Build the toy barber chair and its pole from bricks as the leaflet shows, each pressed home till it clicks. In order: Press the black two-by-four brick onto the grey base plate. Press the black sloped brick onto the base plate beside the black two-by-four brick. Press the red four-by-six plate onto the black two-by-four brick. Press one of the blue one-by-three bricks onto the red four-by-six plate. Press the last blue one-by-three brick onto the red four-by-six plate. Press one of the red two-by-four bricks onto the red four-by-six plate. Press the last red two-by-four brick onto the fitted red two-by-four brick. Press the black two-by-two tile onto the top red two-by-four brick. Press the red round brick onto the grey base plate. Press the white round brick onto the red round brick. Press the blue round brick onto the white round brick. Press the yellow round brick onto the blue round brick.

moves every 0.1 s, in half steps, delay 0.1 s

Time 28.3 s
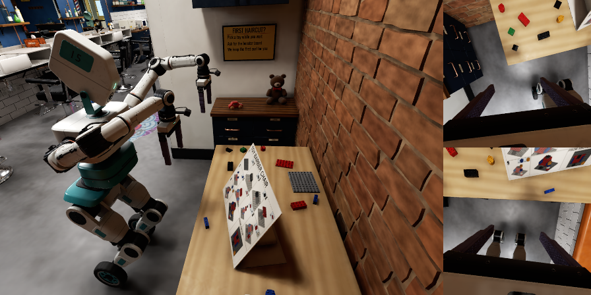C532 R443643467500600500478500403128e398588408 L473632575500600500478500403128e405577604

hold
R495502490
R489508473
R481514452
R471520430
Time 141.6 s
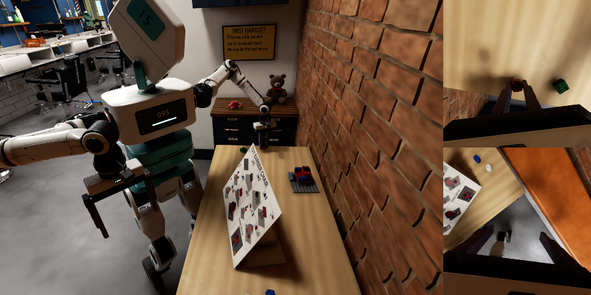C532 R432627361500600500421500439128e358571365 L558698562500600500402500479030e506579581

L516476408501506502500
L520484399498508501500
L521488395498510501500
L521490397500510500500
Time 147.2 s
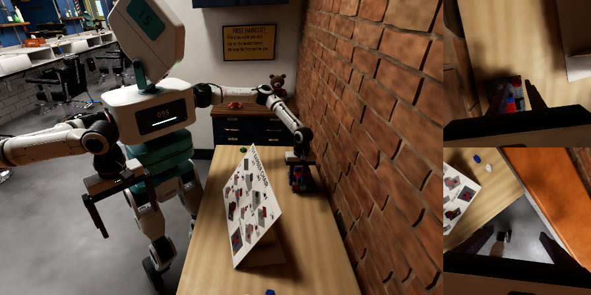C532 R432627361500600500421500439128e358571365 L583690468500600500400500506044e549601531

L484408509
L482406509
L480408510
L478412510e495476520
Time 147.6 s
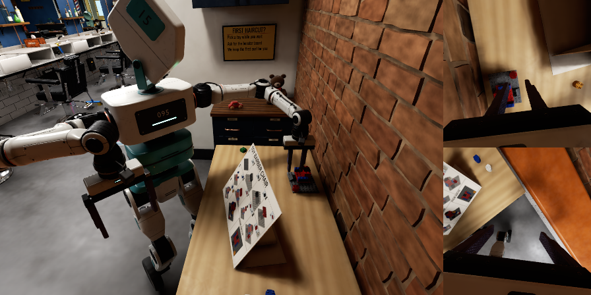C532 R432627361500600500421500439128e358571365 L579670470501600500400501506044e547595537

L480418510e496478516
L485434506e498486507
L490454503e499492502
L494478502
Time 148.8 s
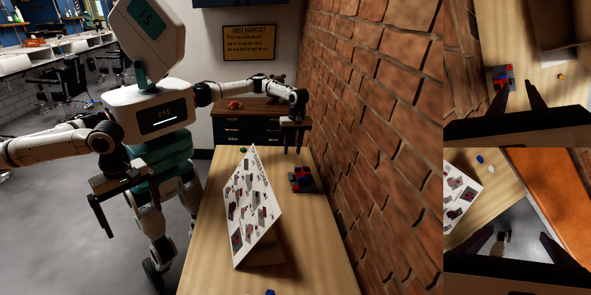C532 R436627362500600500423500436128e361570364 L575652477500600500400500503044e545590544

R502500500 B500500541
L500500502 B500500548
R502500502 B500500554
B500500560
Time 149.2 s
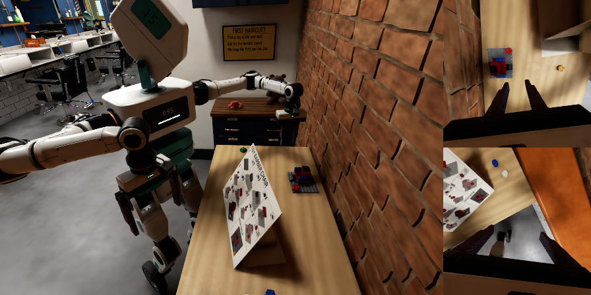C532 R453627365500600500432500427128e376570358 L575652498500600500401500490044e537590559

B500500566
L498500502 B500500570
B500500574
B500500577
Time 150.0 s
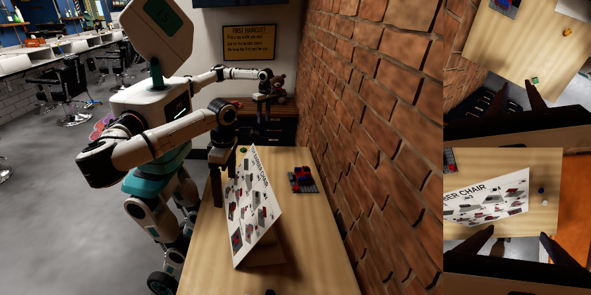C532 R501627392500600500471500404128e434570352 L553652564500600500415500447044e493590602

B500500580
B500500578
B500500575
B500500570
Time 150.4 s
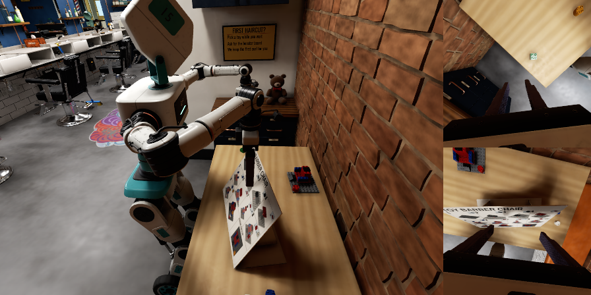C532 R521627415500600500495500400128e466570359 L529652594500600500430500428044e462590617

B500500566
B500500561
B500500555
B500500548
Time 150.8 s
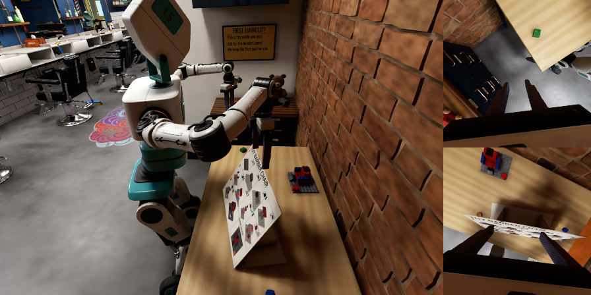C532 R533627436500600500515500401128e491570372 L505652614500600500446500416044e434590623

L501500499 B500500540
B500500533
B500500525
R500500497 B500500517
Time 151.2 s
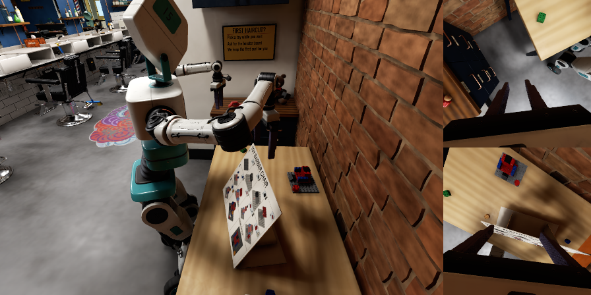C532 R538627450500600500526500404128e505570382 L490652623500600500456500410044e416590623

L503500500 B500500508
hold
L502500499
hold
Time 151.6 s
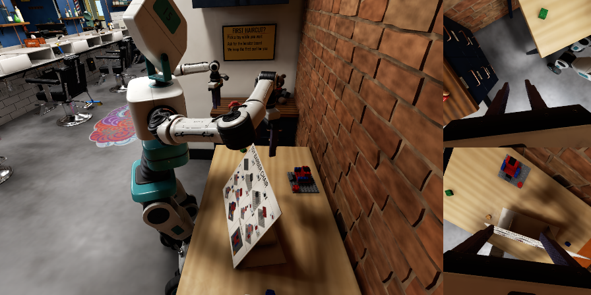C532 R539627452500600500528500404128e508570384 L487652624500600500458500409044e412590623

hold
hold
E492500
E472500
E441500
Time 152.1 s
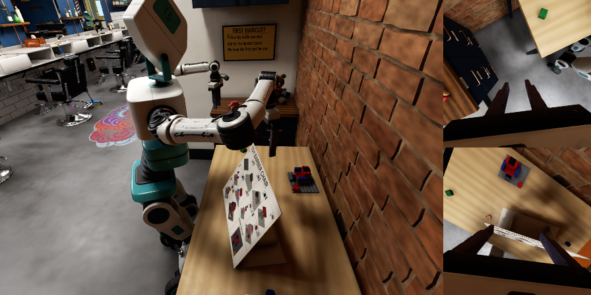C532 R538627452500600500528500404128e508570384 L487652624500600500458500409044e412590623

E409500
E381499
E361499
E351499
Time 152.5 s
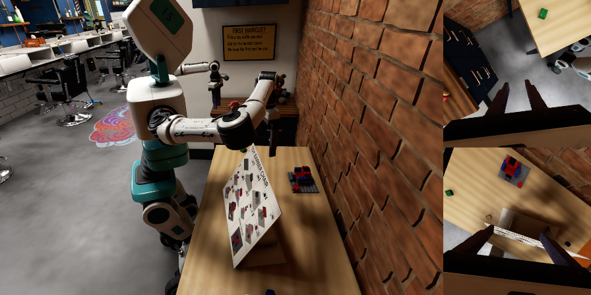C532 R538627452500600500528500404128e508570384 L487652624500600500458500409044e412590623

E351500
E362500
E383500
E412500
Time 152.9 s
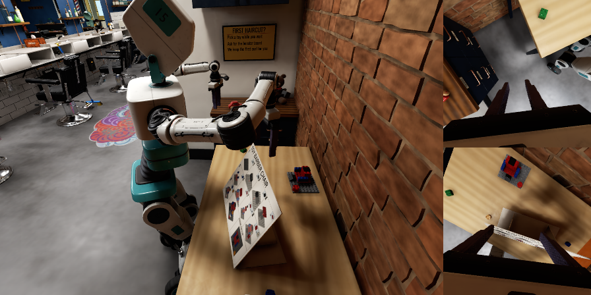C532 R538627452500600500528500404128e508570384 L487652624500600500458500409044e412590623

E447500
hold
hold
hold
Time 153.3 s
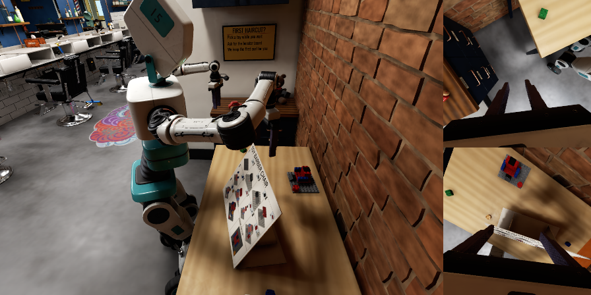C532 R538627452500600500528500404128e508570384 L487652624500600500458500409044e412590623

hold
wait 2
R491502482500502500460
R481504462500504500460
R475506439500514500460
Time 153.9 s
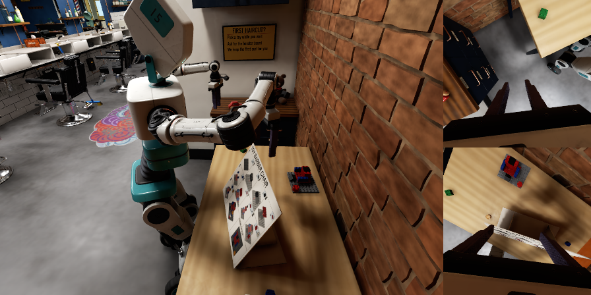C532 R538627450500600500528500404128e507571383 L487652625500600500458500409044e412590623

R469508424500524500460
R467508420500530500466
R468508422500534500500
R471508423499536503500
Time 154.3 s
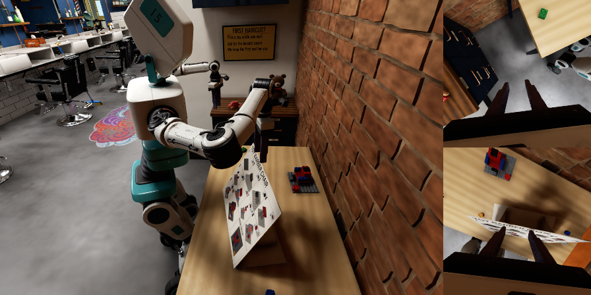C532 R532629435501600501512500401058e496577370 L487652624500600500458500409044e412590623

R471508423499538503500
R471508423498538501500
R470508422498536501500
R471508423498536501500
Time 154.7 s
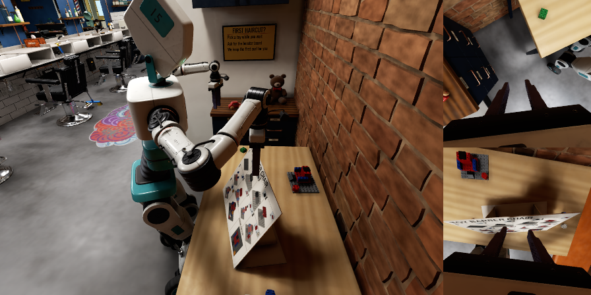C532 R524631416500600500480500402058e478587358 L487652624500600500458500409044e412590623

R471510423500536500500
R471512423500536500500
R469514424498536501500e438542489
R470516426498534501500e437536492
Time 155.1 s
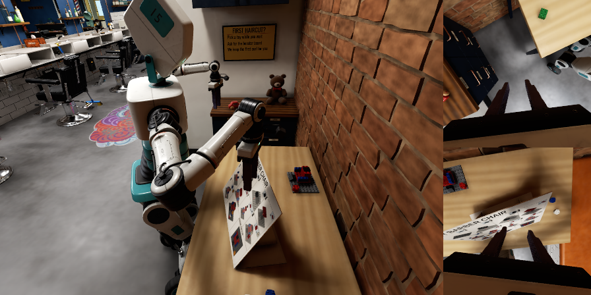C532 R519633401501600501457501410058e466593354 L487652624500600500458500409044e412590623

R471518425498536501500e433524493
R471520423499536503500e430506495
R471522425500536500500e425498499
R472528427498536501500e425490501
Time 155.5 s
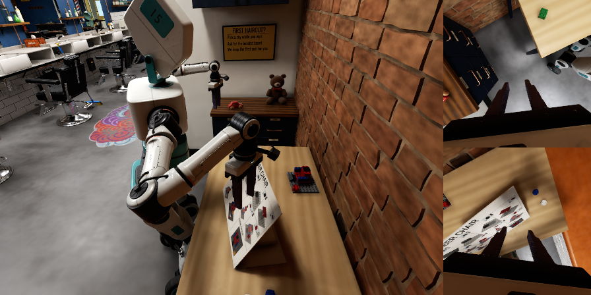C532 R512637385500600501435500424058e451599353 L487652624500600500458500409044e412591623

R475534430498536501500e430480503
R483542434498536501500e438472505
R486550437500536500500e449472507
R491558443499536498500e466480507
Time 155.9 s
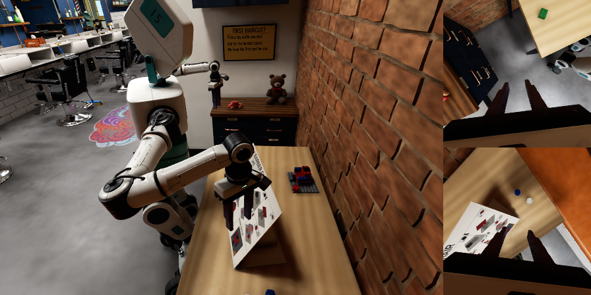C532 R507644369500600500416500445058e436595353 L487652624500600500458500409044e412590623

R495564448497536499500e482494505
R502568454498536501500e490504502
R504570460500536500500
R508574465499536498500
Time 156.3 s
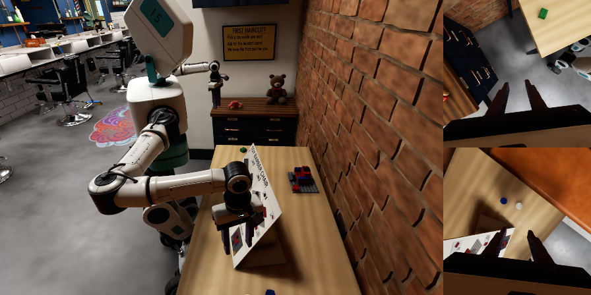C532 R506660356499600500403500474058e432593354 L487652624500600500458500409044e412590623

R509576469499536498500
R512576470497536499500e520508497
R513576472498534501500e522510496
R511582472500530500500e528508496
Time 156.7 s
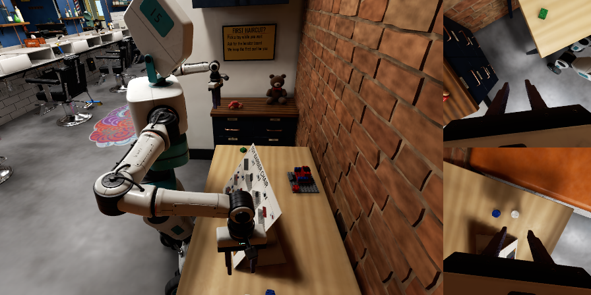C532 R508675350500600500400500498058e434594354 L487652624500600500458500409044e412590623

R509584473499522498500e533508496
R507568480499512498500e529510497
R505546490
R500526496
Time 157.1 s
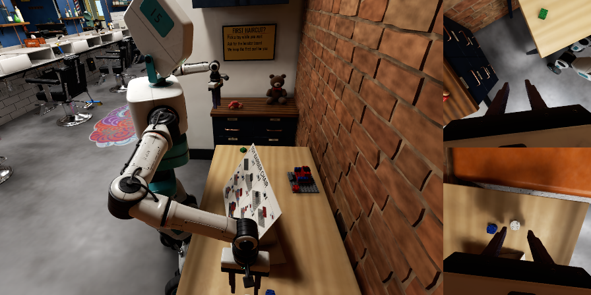C532 R510692345500600500401499515058e441596353 L487652624500600500458500409044e412590623

R500514500
R500506500
R500502500
hold
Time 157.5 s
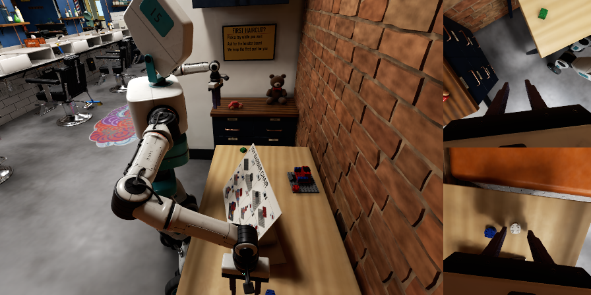C532 R510696344500600500401500515058e443596353 L487652624500600500458500409044e412590623

hold
hold
R504510494
R507522491
R506526493
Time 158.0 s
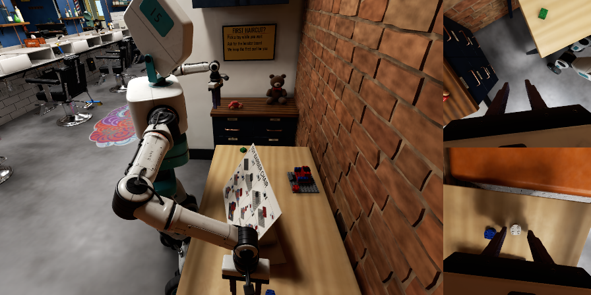C532 R511698343500600500401500515058e444596353 L487652624500600500458500409044e412590623

R502522495
hold
hold
R500500500
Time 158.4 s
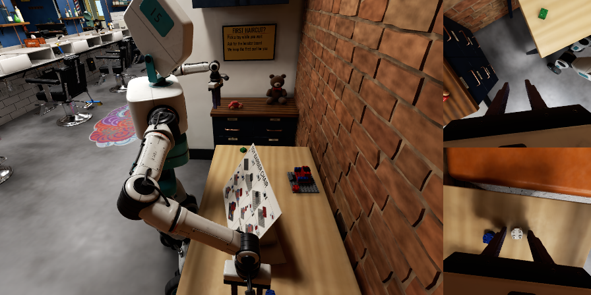C532 R511701342500600500401500515058e447596353 L487652624500600500458500409044e412590623

hold
R500500500500500500460
R500500500500500500460
R500500500500500500460
R500500500500500500460
R500500500500500500469
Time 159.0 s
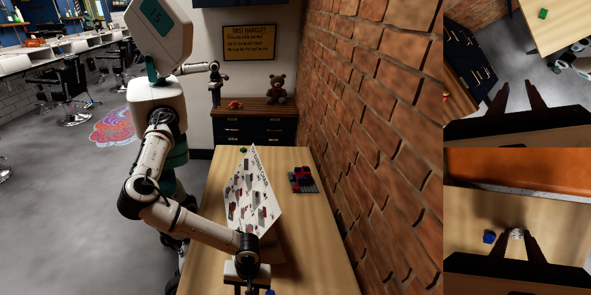C532 R511701342500600500401500515031e447596353 L487652624500600500458500409044e412590623

hold
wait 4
R502480506
R502458512
R505434524e475500501
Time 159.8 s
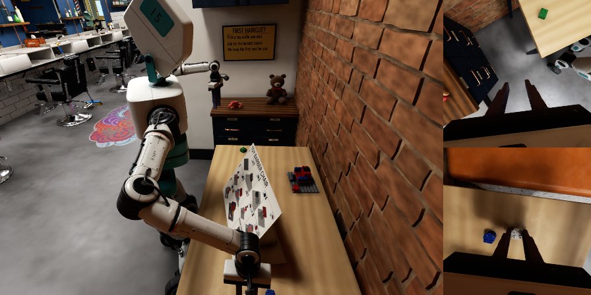C532 R512700343500600500401500515030e446596353 L487652624500600500458500409044e412590623

R508418533e473502502
R513408540e479498502
R513404544501502502500e494494500
R514404548e502492499
